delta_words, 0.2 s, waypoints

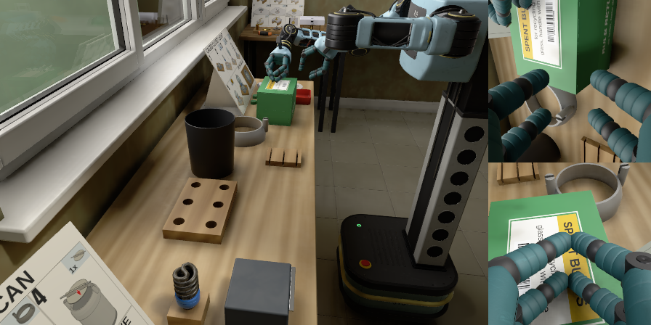R 117 457 1448, -29 54 -79, -94 1 35, 0, tips 19 -5 130, 19 8 130, -19 5 129, -19 -8 130. L 228 405 1352, -56 82 13, 80 57 -18, 31, tips 18 23 131, 19 -23 131, -19 -23 131, -19 24 131. Base. Camera 1373, 0 51 86, 100 0 0

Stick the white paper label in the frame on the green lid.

R left 10 down 3 near 15 tipaway 0t500501499i500497498m500498499r500504499 L away 1 open 1t500500500i500500500m500500500r500500500 B500500500
